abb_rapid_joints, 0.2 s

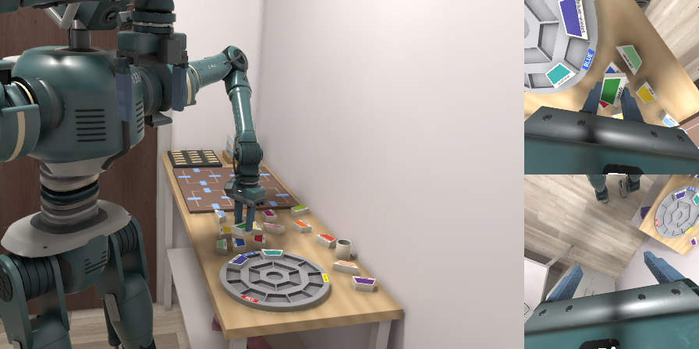R joints 137 33 -97 106 -47 98 -107, 336 -105 503, 0 0 -100, 0 100 0, 110. L joints 39 103 -90 131 -120 47 -60, 188 406 79, -1 -1 -100, -98 19 1, 33. Torso joints 487. Base. Camera 940 -722 683, -50 81 -32, 83 55 7
T_ROB_R: MoveAbsJ [137.2,33.4,-97.4,106.0,-47.1,97.6,-107.1], vmax, fine, tool0;
T_ROB_R: g_MoveTo 110.0;
T_ROB_L: MoveAbsJ [38.5,102.5,-90.0,131.5,-120.2,46.8,-60.0], vmax, fine, tool0;
T_ROB_L: g_MoveTo 33.4;
Set_torso [487.2];
Set_base [0.0,0.0,0.0];

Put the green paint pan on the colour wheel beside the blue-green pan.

T_ROB_L: MoveAbsJ [39.2,95.8,-82.0,124.7,-113.2,52.8,-89.6], vmax, fine, tool0;
T_ROB_L: g_MoveTo 28.5;
